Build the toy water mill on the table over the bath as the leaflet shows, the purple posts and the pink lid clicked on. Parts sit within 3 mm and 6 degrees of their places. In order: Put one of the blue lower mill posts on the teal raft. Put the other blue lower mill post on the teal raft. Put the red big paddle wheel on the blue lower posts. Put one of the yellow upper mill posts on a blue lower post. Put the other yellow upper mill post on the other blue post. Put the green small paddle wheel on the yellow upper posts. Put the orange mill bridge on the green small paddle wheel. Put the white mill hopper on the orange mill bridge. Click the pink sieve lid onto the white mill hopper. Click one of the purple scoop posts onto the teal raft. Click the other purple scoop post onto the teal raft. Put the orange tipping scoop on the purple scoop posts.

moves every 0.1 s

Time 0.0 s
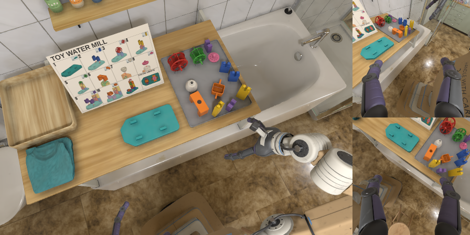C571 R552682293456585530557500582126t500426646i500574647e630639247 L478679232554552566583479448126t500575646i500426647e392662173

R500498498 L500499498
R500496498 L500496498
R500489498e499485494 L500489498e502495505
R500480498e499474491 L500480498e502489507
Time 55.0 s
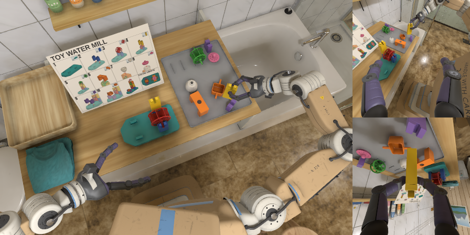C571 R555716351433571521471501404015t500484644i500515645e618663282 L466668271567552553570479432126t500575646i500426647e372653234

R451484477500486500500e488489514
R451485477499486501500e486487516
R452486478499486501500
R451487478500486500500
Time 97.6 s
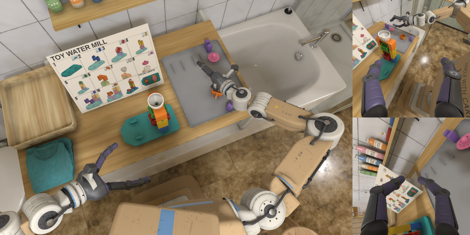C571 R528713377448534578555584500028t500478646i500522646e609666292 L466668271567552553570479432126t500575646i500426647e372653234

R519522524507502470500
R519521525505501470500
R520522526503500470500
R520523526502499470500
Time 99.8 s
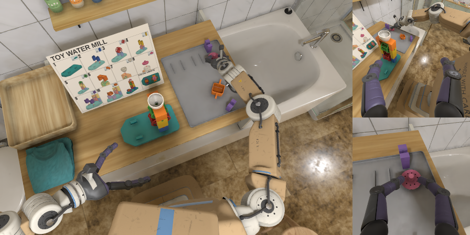C571 R549749413490565576599500512028t500478646i500522646e570677312 L466668271567552553570479432126t500575646i500426647e372653234

R499508506t500502500i500497500
Rt500509497i500486496
Rt500498501i500503502
hold
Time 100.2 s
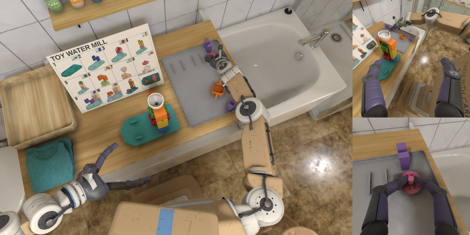C571 R548751416490564576599500512013t500484645i500514645e565682311 L466668271567552553570479432126t500575646i500426647e372653234

R500498497t500502500i500496499
Rt500518493i500474488
Rt500529484i500459474
Rt500504499i500495499
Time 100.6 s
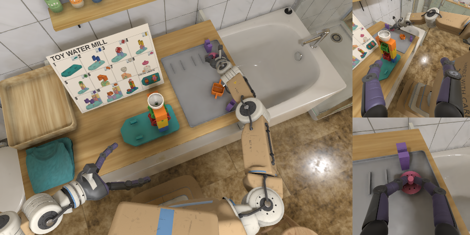C571 R548752416491564576599500512009t500486645i500511644e565682311 L466668271567552553570479432126t500575646i500426647e372653234

Rt500516493i500478489
Rt500527485i500463476
R500496497t500530482i500459471
R499488497t500530481i500459470
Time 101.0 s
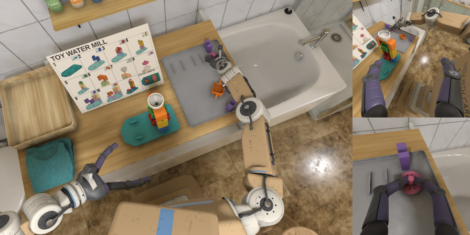C571 R548751415491564576599500512008t500487644i500511645e565682311 L466668271567552553570479432126t500575646i500426647e372653234

R498479496t500530482
R494471489500498500500
R488466481500496500500
R482464473500493500500
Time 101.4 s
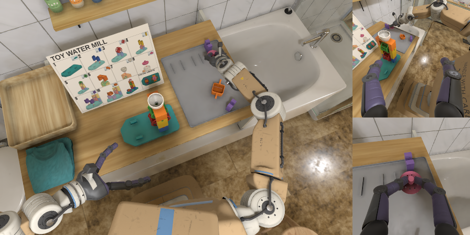C571 R545740411488564576599500516008t500487644i500512645e573671311 L466668271567552553570479432126t500575646i500426647e372653234

R477463467500491500500
R475465464500491500500
R474466464499491500500
R473466464499490500500
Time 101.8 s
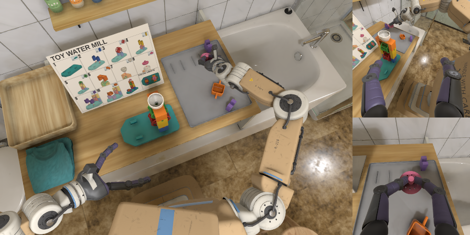C571 R534726396478564574596500528008t500487644i500512645e585659308 L466668271567552553570479432126t500575646i500426647e372653234

R473466464499490500500
R473467463499490500500
R472467463499490500500
R473468463500491500500
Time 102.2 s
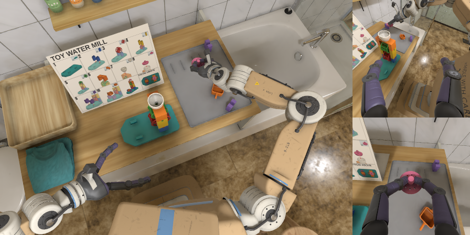C571 R523712382468564570591500541008t500487644i500512645e590651304 L466668271567552553570479432126t500575646i500426647e372653234

R473468464500491500500
R472468463499490500500
R471467462499490500500
R472469463499490500500e493479496
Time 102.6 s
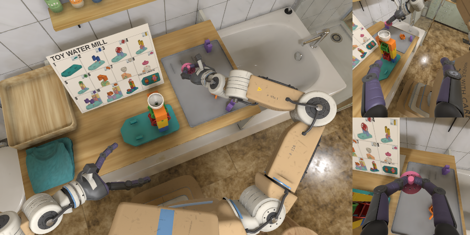C571 R511700367459564565585500553008t500487644i500512645e591645301 L466668271567552553570479432126t500575646i500426647e372653234

R472469462499490500500
R472469462499490500500
R471469462499490500500
R471470462500490500500
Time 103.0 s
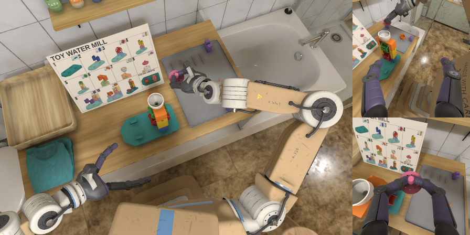C571 R499687351450564558576500565008t500487644i500512645e588636299 L466668271567552553570479432126t500575646i500426647e372653234

R472471461500490500500
R473474463499490499500
R474477464499491500500e485480494
R476483468500492500500
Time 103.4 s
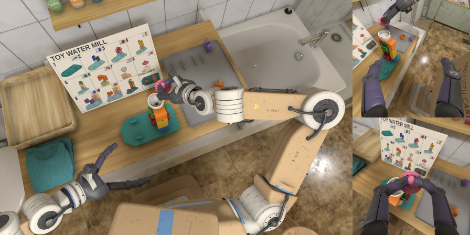C571 R488678336443564551567500574008t500487644i500512645e582628297 L466668271567552553570479432126t500575646i500426647e372653234

R480491472500492500500
R486503480500494500500
R492513487
R497516494
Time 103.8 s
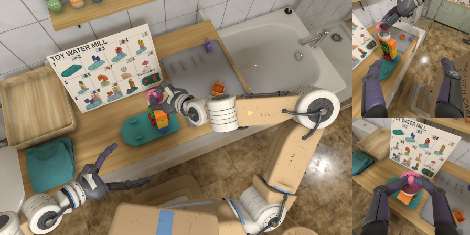C571 R482680329440564548562500578008t500487644i500512645e578625297 L466668271567552553570479432126t500575646i500426647e372653234

R500514497499499500500
R501508499
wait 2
R500498498
hold
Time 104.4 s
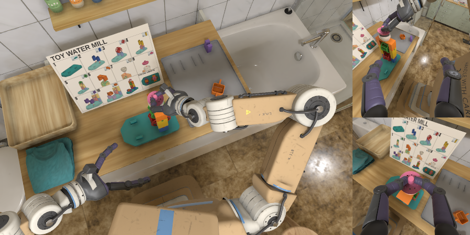C571 R483684329440565547561500579008t500487644i500512645e578628299 L466668271567552553570479432126t500575646i500426647e372653234

R500500500
R500503501501500499500
R500504501
R500504499
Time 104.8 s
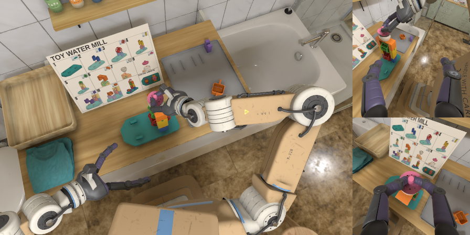C571 R482685330440565547561499579008t500487644i500512645e577628299 L466668271567552553570479432126t500575646i500426647e372653234

R500504499
R500505499
R500504498
R500504498
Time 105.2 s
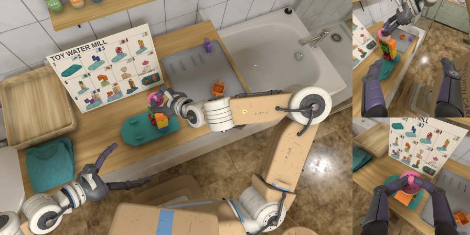C571 R482687330440565547561499579008t500487644i500512645e577629300 L466668271567552553570479432126t500575646i500426647e372653234

R500504499
R500505500
R500507500
R500507500
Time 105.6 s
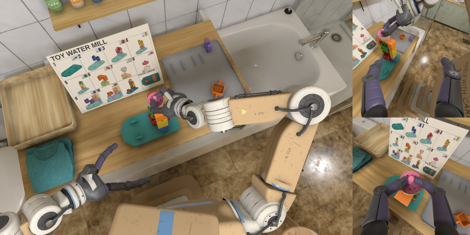C571 R482688330440564548561499579008t500487644i500512644e577630301 L466668271567552553570479432126t500575646i500426647e372653234

R500504499
R501502499
R502499499
R502498499
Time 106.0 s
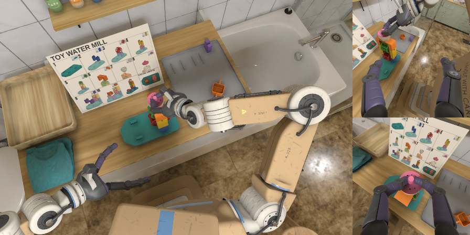C571 R482688330440565547561499579008t500487644i500512644e577630300 L466668271567552553570479432126t500575646i500426647e372654234

R501498498
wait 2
Rt500526485i500461474
Rt500513495i500480491
Rt500499500i500500501
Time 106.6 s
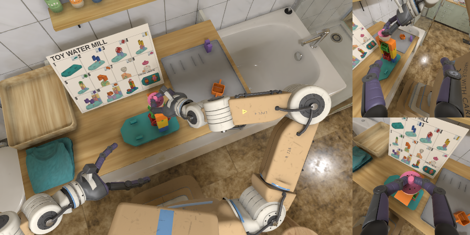C571 R482688330440565547561499579008t500487644i500512645e577630300 L466668271567552553570479432126t500575646i500426647e372653234

Rt500498500i500502500
Rt500498499i500502499
Ri500501499
hold
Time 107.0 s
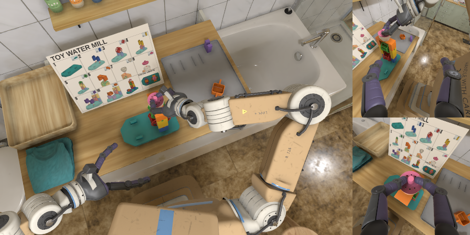C571 R482688330440565547561499579014t500483644i500514645e577630300 L466668271567552553570479432126t500575646i500426647e372653234

R503493496
R508486493
R512478490
R513475489i500501500e512487486
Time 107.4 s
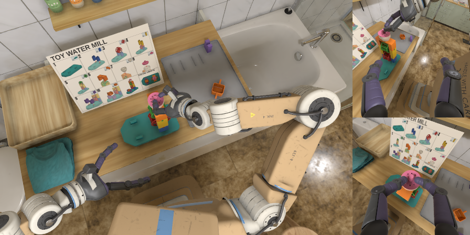C571 R486682327440565547561499579014t500484644i500515645e580628298 L466668271567552553570479432126t500575646i500426647e372653234

R510476491t500499501i500503501
R505481495t500498502i500504502
R502488498t500497502
Ri500502501
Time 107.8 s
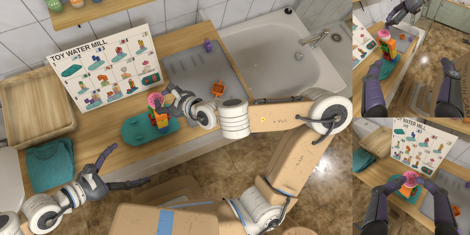C571 R488675325440565547561499579020t500481646i500518647e583624294 L466668271567552553570479432126t500575646i500426647e372653234

hold
R500498498i500501500
hold
B499498504
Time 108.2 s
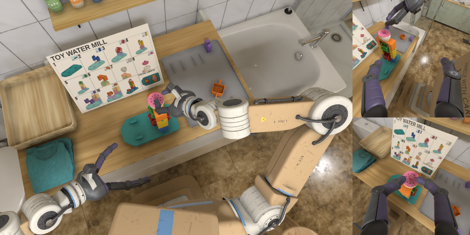C571 R488675325440565547561499579022t500481646i500519647e583623293 L466668271567552553570479432126t500575646i500426647e372653234

B498493513
B497486525
B496480536
B495473548
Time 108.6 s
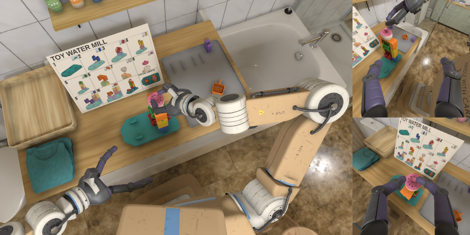C571 R484675325437565542555499584022t500481646i500519647e583623300 L467668269562552559576479438126t500575646i500426647e376653226

B494468557
B494463566
B493460571
B493457577
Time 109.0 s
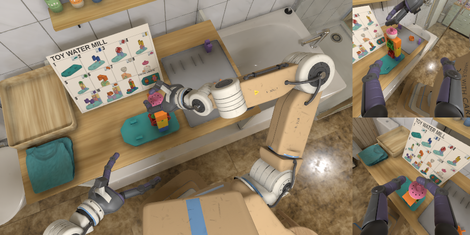C571 R478675325430565529537499593022t500481646i500519647e579623319 L472668267549552570586479454126t500575646i500426647e390653208

B493456579
B493455581
B492455580
B493458575
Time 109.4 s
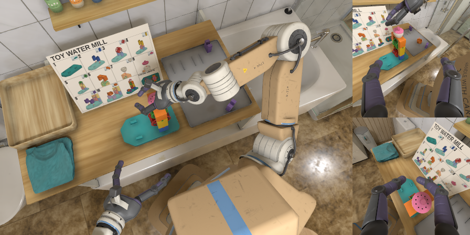C571 R469675323425565512515499599022t500481646i500519647e569624340 L477668265532552579595479476126t500575646i500426647e411653188

B493461570
B494464564
B494469555
B495474546
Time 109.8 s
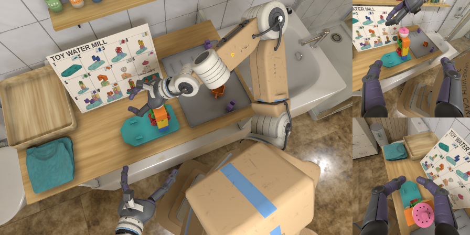C571 R464675320424565498497499600022t500481646i500519647e558624355 L482668265517552584598479493126t500575646i500426647e431653176

B496481534
B497488522
B499494510
hold
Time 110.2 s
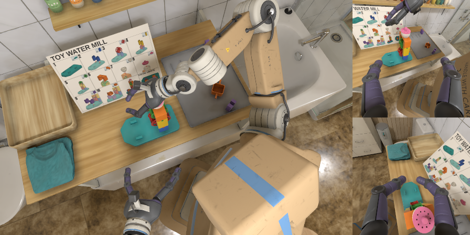C571 R462675319424565494491499600022t500481646i500519647e553623360 L483668264513552585598479498126t500575646i500426647e439653173

hold
hold
hold
R504492502500501500500t500495500i500505500
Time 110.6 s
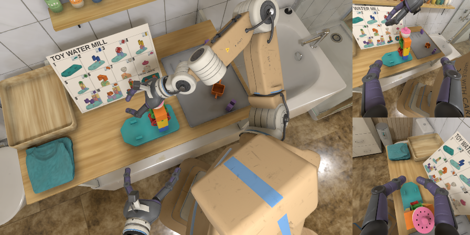C571 R462675319424565494491499600022t500480646i500519647e554623361 L483668264513552585598479498126t500575646i500426647e439653173

R506488506500502499500t500494500i500506500
R512492515500505497500
R518500523500508494500
R524509531500511493500
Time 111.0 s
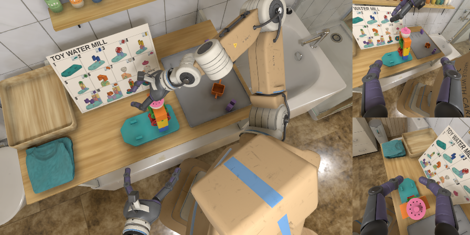C571 R468673327428569500500500600034t500475646i500525647e558623361 L483668264513552585598479498126t500575646i500426647e439653173

R527514536500513492500
R529517539500513492500e517508508
R528518539499513491500e517508508
R529518539499514491500
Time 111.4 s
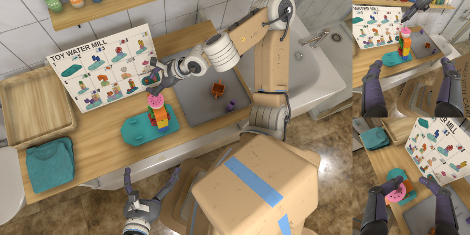C571 R480681344437577512519500598034t500475646i500525647e566627365 L483668264513552585598479498126t500575646i500426647e439653173

R529519538499514491500
R529519538498513492500
R528519538498513492500
R528520539498514492500e514511505
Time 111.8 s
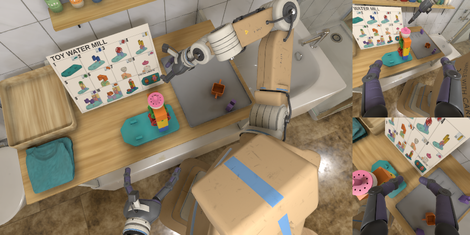C571 R492690360450584520537500593034t500475646i500525647e573633369 L483668265513552585598479498126t500575646i500426647e439653173

R527520538497514492500e514508503
R527519538497513492500e512511504
R528519538497513492500e510514506
R528520537497513493500e509516506
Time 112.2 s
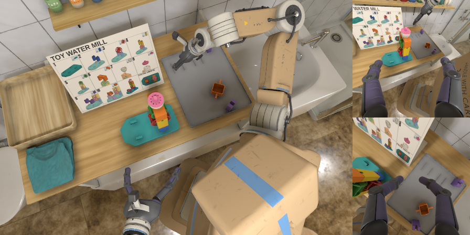C571 R504699377463590523554501584034t500475646i500525647e580639371 L483668265513552585598479498126t500575646i500426647e439653173

R527520538496513493500e508513504
R527521539496513493500e507509502
R527520538496513494500e505509502
R528520539496514494500e503508502
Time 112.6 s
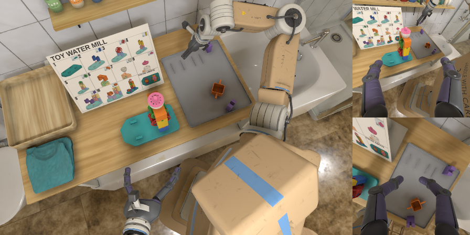C571 R516709393476595521569501573034t500475646i500525647e584645373 L483668265513552585598479498126t500575646i500426647e439653173

R528520539495514494500e499506502
R527520539495513494500e495507503
R527521538495513494500e492506503
R527522539495513495500e486503503
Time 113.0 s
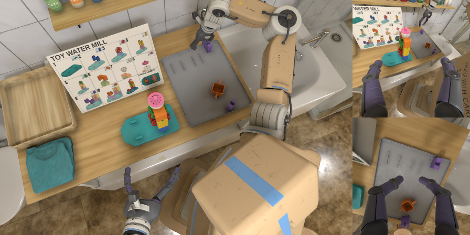C571 R528719410488598515581501558034t500475646i500525647e583648374 L483668265513552585598479498126t500575646i500426647e439653173

R527521538495513496500e483500502
R526521537496512496500e476503503
R523520534496511496500
R518518528497509497500
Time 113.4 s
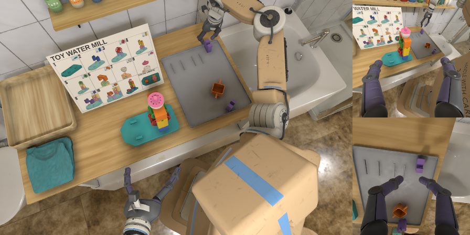C571 R538729425495600508590501543034t500475646i500525647e574649375 L483668265513552585598479498126t500575646i500426647e439654173

R514517522498507498500
R508514513499504499500
R504511506
R502506501
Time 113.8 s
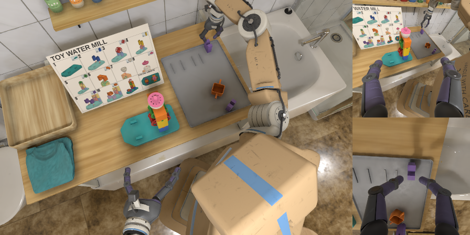C571 R542735430497600506592500539034t500475646i500525647e565653376 L483668265513552585598479498126t500575646i500426647e439653173

hold
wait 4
R500498498
hold
hold
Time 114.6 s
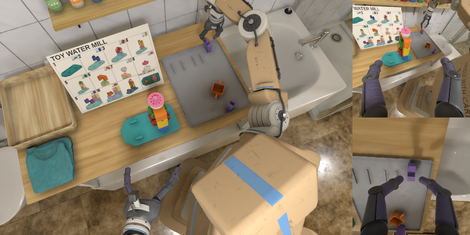C571 R541735430497600507592500539034t500475646i500525647e565654376 L483668265513552585598479498126t500575646i500426647e439653173

hold
R500508497500501500500
R500519498e494517502
R501525499e493521501
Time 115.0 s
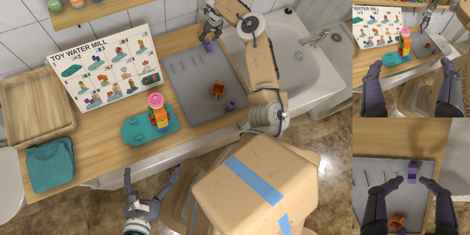C571 R541741430497600507592500538034t500475646i500525647e564657376 L483668264513552585598479498126t500575646i500426647e439653173

R501525499t500501500i500499500
R500518499t500507498i500490497
R500511498t500505500i500495500
R500504498t500504500i500496500
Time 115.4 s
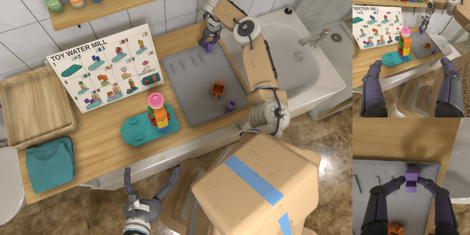C571 R541748430497600506592500538023t500480645i500519646e563662377 L483668265513552585598479498126t500575646i500426647e439653173

Rt500503501i500498501
Rt500504500i500496500
R501498498t500504500i500496500
Rt500505498i500492497
Rt500518492i500474488
Rt500529484i500459475
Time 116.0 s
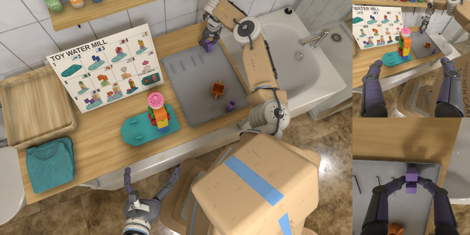C571 R541749431497600507592500538017t500483646i500517646e563662377 L483668265513552585598479498126t500575646i500426647e439653173

R501497498t500532481i500456470
R500491500t500532481i500456469
R498484503501500500500i500456470
R492479503506498502500t500531482
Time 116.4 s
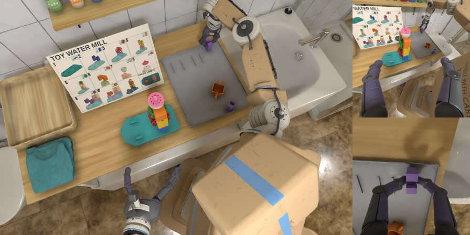C571 R541746432497600507592500538015t500485645i500516646e562661376 L483668265513552585598479498126t500575646i500426647e439653173

R486477500510495504500
R479475490512491506500
R471474479512488506500
R466474469510487506500
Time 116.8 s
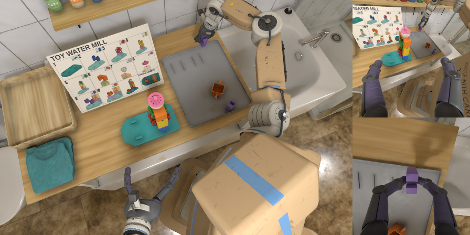C571 R531736429488597522587499549015t500485645i500516646e577657376 L483668265513552585598479498126t500575646i500426647e439653173

R466476465507487505500
R466478463504486503500
R466478462502486502500
R467479461501486501500
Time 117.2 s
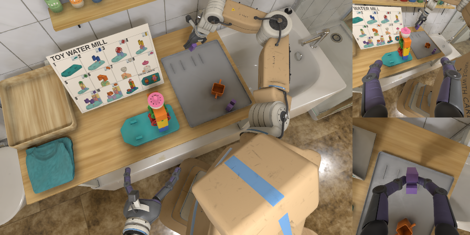C571 R516727415479594527576499565015t500485645i500516646e580655376 L483668265513552585598479498126t500575646i500426647e439653173

R467480461500486501500
R467481461499486500500
R466481460499486499500
R466481460499486499500
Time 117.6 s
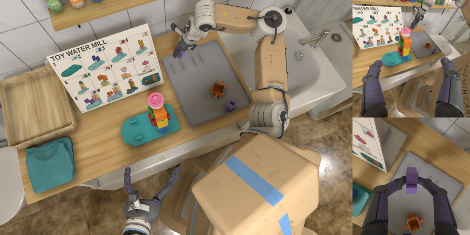C571 R502719399474594523562498579015t500485645i500516646e572650375 L483668265513552585598479498126t500575646i500426647e439653173

R467481460498486499500e471480493
R467481460498485498500e467475489
R468482460498485497500e466476487
R466483459498484497500
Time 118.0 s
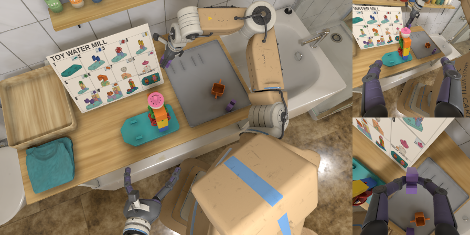C571 R488712383473595515544498590015t500485645i500516646e560641372 L483668265513552585598479498126t500575646i500426647e439653173

R467484460498484497500
R467486460498484496500
R467487458498483495500e458481473
R467489458498483495500e458482468
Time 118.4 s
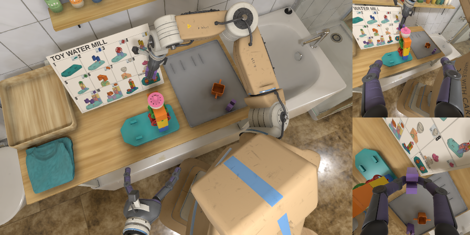C571 R473707366477597506521499598015t500485645i500516646e543634363 L483668265513552585598479498126t500575646i500426647e439653173

R467490458499482495500
R467494457499481495500
R468499457500480494500
R471509457500479494500
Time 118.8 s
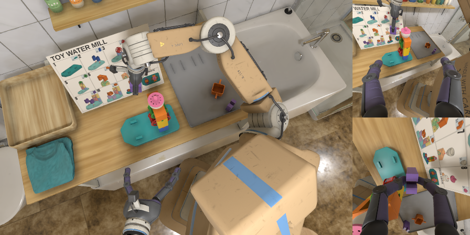C571 R459705348484599500494499600015t500485645i500516646e525630348 L483668264513552585598479498126t500575646i500426647e439653173

R476519460500480494500
R483531466501483495500
R490540472501486497500
R497545480500490499500
